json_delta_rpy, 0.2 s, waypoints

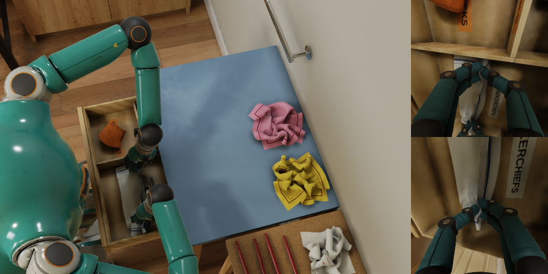R 295 -84 692, -29 0 -96, 96 0 -29, 0, tips 0 -8 147, 12 4 148, -12 4 148. L 310 107 690, -28 -1 -96, 96 0 -28, 0, tips 0 10 144, 12 -3 145, -12 -4 146. Base. Camera 324 -467 2180, 15 38 -91, 96 -26 5

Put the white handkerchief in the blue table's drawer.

{"right": {"position": {"x": 2.1, "y": -0.4, "z": -5.0}, "rotation": {"roll": 0.4, "pitch": 0.3, "yaw": 0.0}, "thumb": {"thumb_x": 0.0, "thumb_y": 11.8, "thumb_z": -5.1}, "index": {"index_x": 0.0, "index_y": -9.6, "index_z": -4.1}, "middle": {"middle_x": 0.0, "middle_y": -9.5, "middle_z": -4.1}}, "left": {"position": {"x": 2.8, "y": 0.8, "z": -6.0}, "rotation": {"roll": 0.4, "pitch": 0.5, "yaw": 0.1}, "thumb": {"thumb_x": 0.0, "thumb_y": -4.6, "thumb_z": -1.9}, "index": {"index_x": 0.0, "index_y": 3.6, "index_z": -1.4}, "middle": {"middle_x": 0.0, "middle_y": 4.4, "middle_z": -2.2}}}
